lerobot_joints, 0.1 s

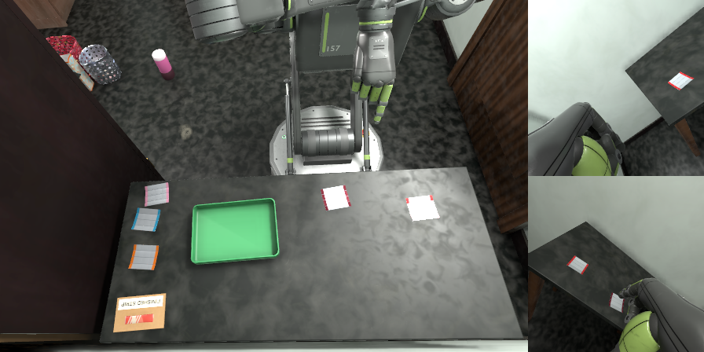R joints 126 14 -82 127 94 -97 113, 297 15 958, 0 0 -100, 100 0 0, 72, tips 15 -12 123, 15 105 124, 6 44 74, -10 40 66, -21 39 60. L joints 44 113 -9 131 107 -74 35, 313 353 988, 0 0 -100, -100 0 0, 0, tips 21 -44 80, 17 -48 125, 6 -43 74, -10 -40 67, -22 -39 60. Torso joints 237. Base. Camera 754 -172 1512, -45 -8 -89, 0 100 -9
{"right_j1.pos": 126.0, "right_j2.pos": 14.0, "right_j3.pos": -82.0, "right_j4.pos": 127.0, "right_j5.pos": 93.9, "right_j6.pos": -96.8, "right_j7.pos": 113.1, "right_grip.pos": 75, "right_thumb_x.pos": 15.1, "right_thumb_y.pos": -12.3, "right_thumb_z.pos": 123.0, "right_index_x.pos": 15.4, "right_index_y.pos": 105.5, "right_index_z.pos": 123.8, "right_middle_x.pos": 5.7, "right_middle_y.pos": 43.6, "right_middle_z.pos": 74.2, "right_ring_x.pos": -9.7, "right_ring_y.pos": 40.4, "right_ring_z.pos": 66.3, "right_little_x.pos": -21.1, "right_little_y.pos": 39.0, "right_little_z.pos": 60.0, "left_j1.pos": 44.2, "left_j2.pos": 112.9, "left_j3.pos": -9.2, "left_j4.pos": 130.5, "left_j5.pos": 106.8, "left_j6.pos": -74.4, "left_j7.pos": 34.9, "left_grip.pos": 0, "left_thumb_x.pos": 21.1, "left_thumb_y.pos": -44.1, "left_thumb_z.pos": 80.3, "left_index_x.pos": 17.5, "left_index_y.pos": -48.3, "left_index_z.pos": 124.7, "left_middle_x.pos": 5.9, "left_middle_y.pos": -43.5, "left_middle_z.pos": 74.2, "left_ring_x.pos": -9.9, "left_ring_y.pos": -40.0, "left_ring_z.pos": 66.5, "left_little_x.pos": -22.4, "left_little_y.pos": -38.5, "left_little_z.pos": 59.8, "t1.pos": 237.5, "forward.pos": 0.0, "left.pos": 0.0, "turn_left.pos": 0.0}

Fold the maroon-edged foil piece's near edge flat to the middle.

{"right_j1.pos": 122.2, "right_j2.pos": 19.2, "right_j3.pos": -86.0, "right_j4.pos": 127.7, "right_j5.pos": 87.6, "right_j6.pos": -92.3, "right_j7.pos": 107.5, "right_grip.pos": 75, "right_thumb_x.pos": 14.9, "right_thumb_y.pos": -12.0, "right_thumb_z.pos": 123.1, "right_index_x.pos": 15.7, "right_index_y.pos": 105.6, "right_index_z.pos": 124.2, "right_middle_x.pos": 5.7, "right_middle_y.pos": 43.5, "right_middle_z.pos": 74.0, "right_ring_x.pos": -9.8, "right_ring_y.pos": 40.6, "right_ring_z.pos": 66.2, "right_little_x.pos": -20.6, "right_little_y.pos": 39.0, "right_little_z.pos": 60.1, "left_j1.pos": 44.1, "left_j2.pos": 112.9, "left_j3.pos": -9.2, "left_j4.pos": 130.6, "left_j5.pos": 106.7, "left_j6.pos": -74.4, "left_j7.pos": 35.0, "left_grip.pos": 0, "left_thumb_x.pos": 21.0, "left_thumb_y.pos": -44.5, "left_thumb_z.pos": 80.2, "left_index_x.pos": 17.2, "left_index_y.pos": -47.9, "left_index_z.pos": 125.4, "left_middle_x.pos": 5.9, "left_middle_y.pos": -43.5, "left_middle_z.pos": 74.1, "left_ring_x.pos": -9.9, "left_ring_y.pos": -40.0, "left_ring_z.pos": 66.4, "left_little_x.pos": -22.4, "left_little_y.pos": -38.6, "left_little_z.pos": 59.7, "t1.pos": 238.0, "forward.pos": 0.0, "left.pos": -0.1, "turn_left.pos": 0.0}
